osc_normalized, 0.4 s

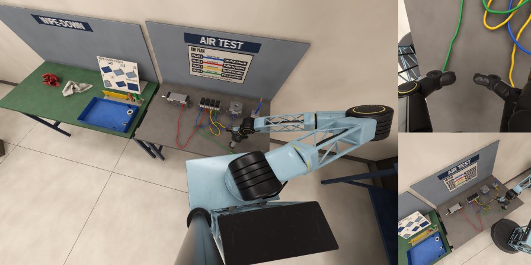R 402 -117 87, 9 16 -98, 88 -47 1, 31, tips 0 -28 158, 30 125 157, 0 26 160, -30 125 157. Camera 2 195 1094, 45 -6 -89, -13 -99 0

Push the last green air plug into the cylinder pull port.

[-0.214, -0.038, -0.047, -0.315, 0.184, -0.275, 0.60, 0.000, 0.000, 0.000, 0.000, 0.000, 0.000, 0.000, 0.000, 0.000, 0.000, 0.000, 0.000]
